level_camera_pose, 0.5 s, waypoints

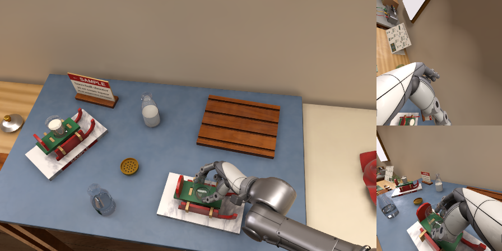R -3 879 371, -66 75 -9, -19 -5 98, 38, tips 13 20 134, 26 74 136, 6 73 135, -12 46 60. L -682 342 453, 73 17 66, 67 -35 -65, 104, tips 9 10 133, 25 -112 135, 6 -113 135, -11 -113 131. Camera 996, -4 83 55, 100 5 0
R499720343434575491481495598038t500500500i500500500m500500500r500500500 L329585363573517566567465435104t500500500i500500500m500500500r500500500

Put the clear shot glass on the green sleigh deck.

R500719343437577491481496598023t499513498i499493499m501494498r500500501
